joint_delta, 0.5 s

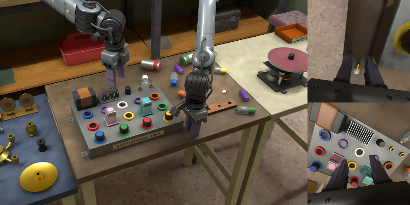R joints -28 21 -25 115 -28 -79 21, 190 -148 173, 0 0 -100, -62 79 0, 48. L joints 14 -3 -36 43 -11 -56 134, 384 59 13, 0 0 -100, -100 0 0, 29. Torso joints 725. Base. Camera 1132 -442 880, -70 32 -64, 41 91 2

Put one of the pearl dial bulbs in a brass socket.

L500500500500500500500471 B500500500
